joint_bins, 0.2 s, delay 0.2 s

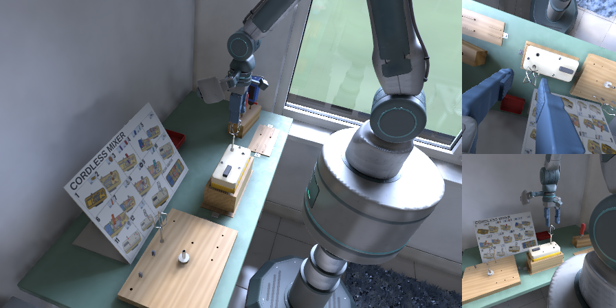R joints 12 23 125 0 33 -5, 451 -89 1060, -1 0 -100, 12 99 0, 46. Torso joints 319. Base. Camera 351 767 1661, 8 -75 -66, -97 -20 10

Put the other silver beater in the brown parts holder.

129 135 129 128 119 127 130 128 128 128 128
